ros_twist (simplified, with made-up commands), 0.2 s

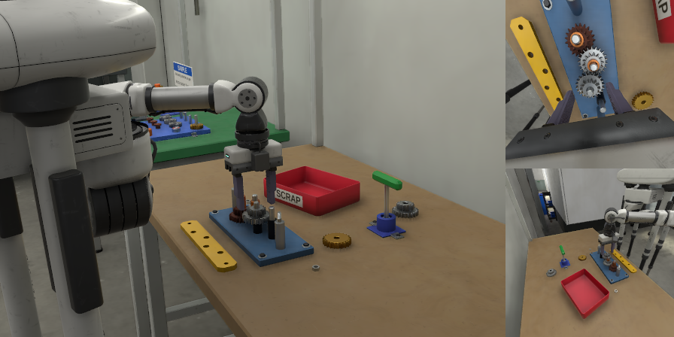R 598 105 908, 0 0 -100, 97 -25 0, 59. Base. Camera -105 -815 1340, 58 76 -30, 79 -62 -5

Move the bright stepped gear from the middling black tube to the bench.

twist: {linear: {x: -0.004, y: 0.002, z: -0.057}, angular: {x: 0.00, y: 0.00, z: 0.00}}
gripper: {position: 0.059}
cmd_vel: {linear: {x: 0.000, y: 0.000}, angular: {z: 0.00}}
